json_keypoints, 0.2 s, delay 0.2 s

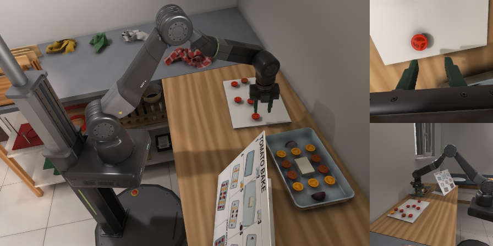R 659 194 90, 0 1 -100, 100 3 0, 44. Base. Camera 540 -705 938, -17 69 -71, 99 11 -13
{"arm": {"points": [659.1, 192.5, 209.7, 627.3, 193.1, 89.7, 691.0, 194.8, 89.8]}, "base": [0.0, 0.0, 0.000]}

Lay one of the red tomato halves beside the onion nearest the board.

{"arm": {"points": [636.9, 218.8, 179.4, 605.5, 217.1, 59.3, 669.1, 220.4, 59.6]}, "base": [0.0, -0.1, 0.000]}
